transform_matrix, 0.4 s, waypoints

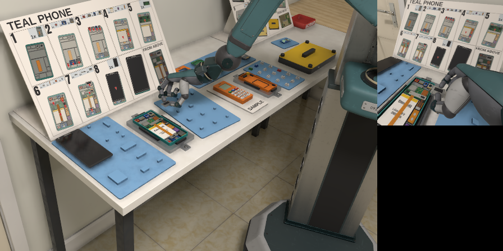R 188 -598 853, 47 -25 -84, -44 -90 2, 8, tips 17 30 107, 18 62 108, 6 44 65. Base. Camera 1158 -271 1507, -79 -21 -58, -30 95 7
matrix: 0.763 -0.439 0.475 0.188 -0.360 -0.898 -0.251 -0.598 0.536 0.020 -0.844 0.853; gripper: 0.008; thumb: 0.017 0.030 0.107; index: 0.018 0.062 0.108; middle: 0.006 0.044 0.065
base: 0.000 0.000 0.000

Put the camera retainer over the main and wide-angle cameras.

matrix: 0.750 -0.439 0.495 0.215 -0.363 -0.898 -0.247 -0.641 0.553 0.005 -0.833 0.834; gripper: 0.000; thumb: 0.017 0.033 0.105; index: 0.018 0.057 0.106; middle: 0.007 0.044 0.065
